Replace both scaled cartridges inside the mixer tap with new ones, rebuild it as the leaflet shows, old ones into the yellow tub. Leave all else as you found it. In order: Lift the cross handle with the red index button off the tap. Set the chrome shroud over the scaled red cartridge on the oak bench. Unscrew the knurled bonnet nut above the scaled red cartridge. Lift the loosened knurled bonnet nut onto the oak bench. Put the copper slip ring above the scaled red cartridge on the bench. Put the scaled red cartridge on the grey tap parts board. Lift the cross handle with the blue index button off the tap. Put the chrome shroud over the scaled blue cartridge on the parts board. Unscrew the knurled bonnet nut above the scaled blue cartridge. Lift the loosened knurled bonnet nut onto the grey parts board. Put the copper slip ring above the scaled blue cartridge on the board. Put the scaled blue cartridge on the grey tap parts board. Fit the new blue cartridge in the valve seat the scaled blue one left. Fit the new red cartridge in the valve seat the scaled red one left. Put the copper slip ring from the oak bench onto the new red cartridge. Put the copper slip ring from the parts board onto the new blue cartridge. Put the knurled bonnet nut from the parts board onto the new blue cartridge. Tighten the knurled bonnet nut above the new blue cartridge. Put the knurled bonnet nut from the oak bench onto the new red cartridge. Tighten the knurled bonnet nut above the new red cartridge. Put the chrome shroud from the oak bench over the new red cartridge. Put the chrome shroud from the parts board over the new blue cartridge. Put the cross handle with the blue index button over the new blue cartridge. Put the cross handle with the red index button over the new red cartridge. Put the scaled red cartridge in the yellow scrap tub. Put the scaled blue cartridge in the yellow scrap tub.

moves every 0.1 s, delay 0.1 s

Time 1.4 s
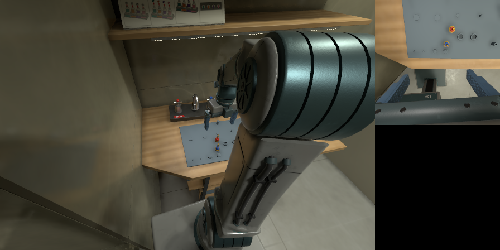C546 R535617360500600500596500528110e527521281 E483546

hold
R495501505
R488503514500501500492
R478508527
R470513538500502500470
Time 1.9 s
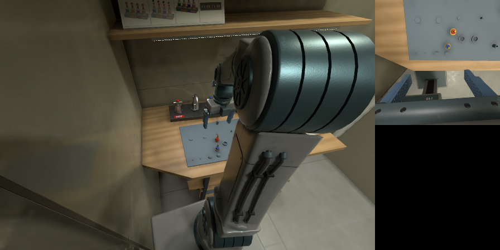C546 R529619367500600500596500527087e526521286 E483546

R463517545500503500500
R460518548500503500500
R459519548500503500500
R459519549501504500500
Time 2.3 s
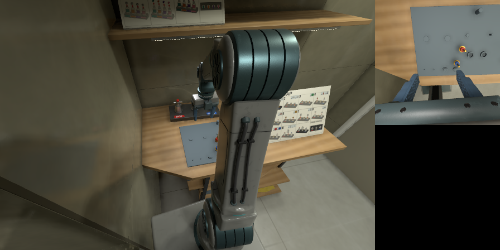C546 R515625384500600499597500523072e521527306 E483546

R459518549501504500500
R459518549501504501500
R460517548500503501500
R462517546501503500500
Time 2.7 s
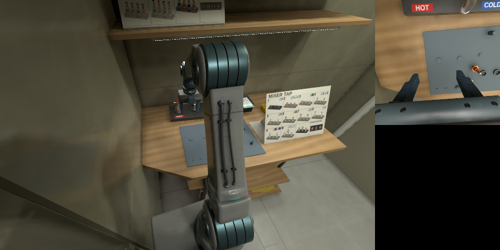C546 R499632403500600499598500518072e513537325 E483546

R468514538501502500500
R477511527
R488506516
hold
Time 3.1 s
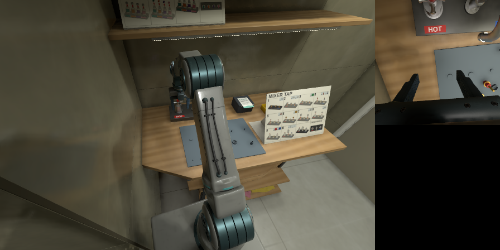C546 R489637415500600500599500516072e508547335 E483546

hold
R500499500
R500499500500501500500
R500500500
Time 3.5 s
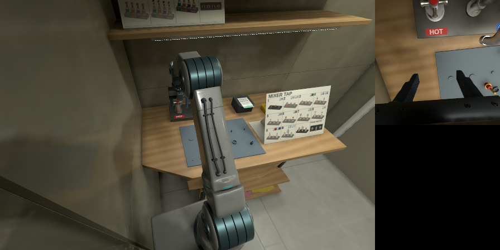C546 R489637415500600500599500516072e508547335 E483546

hold
hold
R498500498500499500500 B502500497
R497500495 B504500493
R496500492500499500500 B507500488
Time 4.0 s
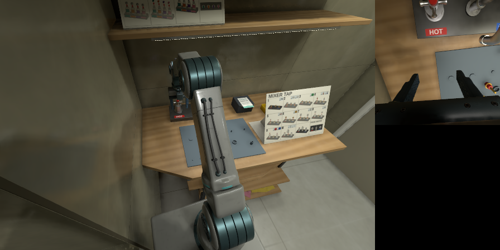C546 R489637415500600500599500516072e507547335 E483546

R496500490500499500500 B509500484
R494499487500498500500 B511500480
R491500485500497500500 B512500478
R488500483500497500500 B513500477
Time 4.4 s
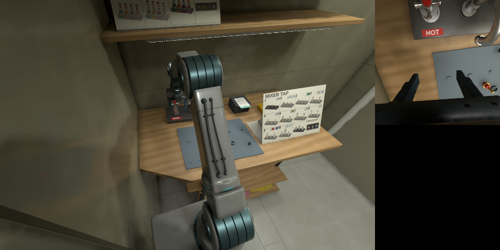C546 R487637410500600500598500518072e507544332 E483546

R486500482500497500500 B513500478
R483500482500496500500 B512500479
R483499483500496500500 B511500480
R484499485500496500500 B509500483
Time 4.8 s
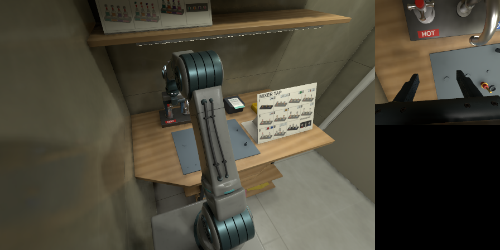C546 R481637403500600500597500523072e506541328 E483546

R485500487500497500500 B507500487
R486500490500497500500 B505500493
R487500492500497500500
R489500495
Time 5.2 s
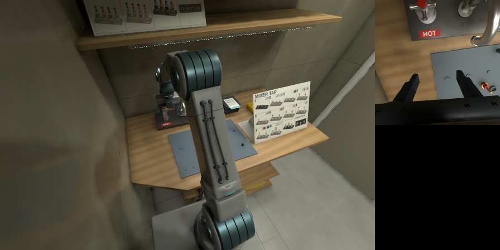C546 R475637399500600501596500527072e503540325 E483546

R492500496499499500500
R495500497499499500500
hold
R499500500
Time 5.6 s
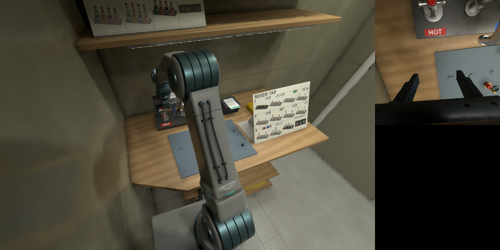C546 R472637397500600500596500529072e502540325 E483546

hold
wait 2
R500501500
Re499496502
Re498492504
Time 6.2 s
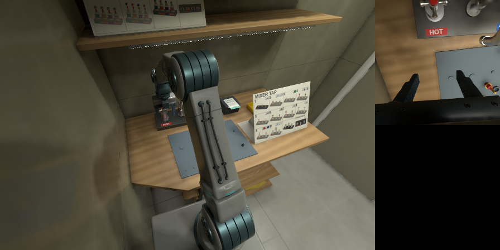C546 R471637397500600500596500529072e502540325 E483546

Re498488505
Re497488506
Re497488506
R500500500e498488506
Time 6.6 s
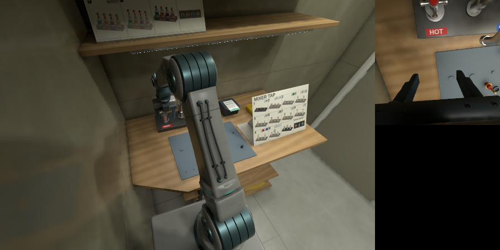C546 R471644397500600500596500529072e501541327 E483546

R500499500e498490505
Re499493503
hold
hold
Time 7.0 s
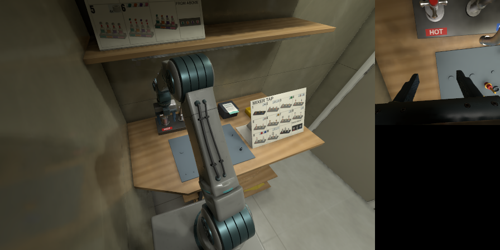C546 R471649397500600500596500529072e501544329 E483546

hold
hold
R498501510500505500500
R495504522500512500478
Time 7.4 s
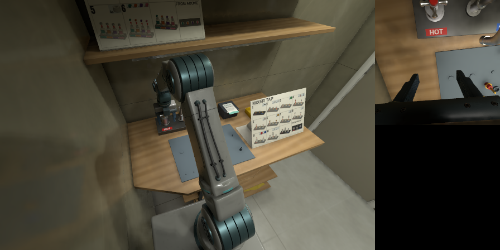C546 R471648399500600500596500527072e500544330 E483546

R490508540500526500500
R486510553500537500500
R483510560500543500500
R484509558501542500500
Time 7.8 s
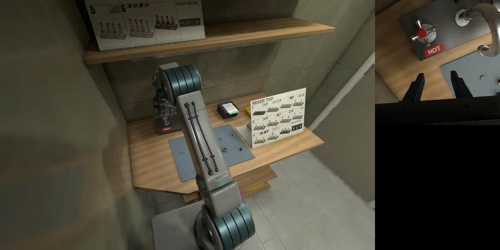C546 R466652417500600499599500483050e493559341 E483546

R487507546501532500500
R492506531501520500500
R496503516501509501500
R499501506
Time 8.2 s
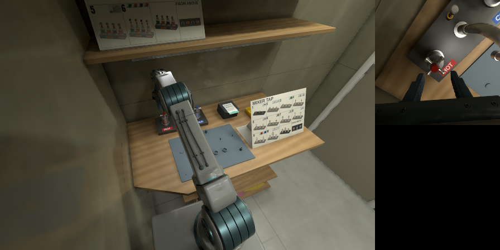C546 R463654431500600500588500453050e489575350 E483546

hold
R500500500500500500500
R500500500
hold
